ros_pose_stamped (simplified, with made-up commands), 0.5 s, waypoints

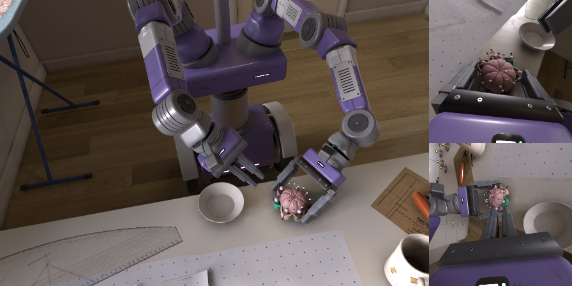R 668 -99 99, 34 61 -72, 33 -79 -51, 13. L 703 -20 19, 28 -77 -57, -94 -34 0, 94. Camera 1084 -232 695, -67 9 -74, 22 97 -8
right_pose: {position: {x: 0.6679, y: -0.0987, z: 0.0986}, orientation: {x: -0.921, y: -0.108, z: -0.219, w: 0.304}}
right_gripper: {position: 0.0127}
left_pose: {position: {x: 0.7026, y: -0.0201, z: 0.0191}, orientation: {x: 0.725, y: -0.510, z: 0.379, w: 0.266}}
left_gripper: {position: 0.0940}

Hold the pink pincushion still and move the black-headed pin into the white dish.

right_pose: {position: {x: 0.6773, y: -0.0774, z: 0.0786}, orientation: {x: -0.924, y: -0.079, z: -0.228, w: 0.298}}
left_gripper: {position: 0.0800}
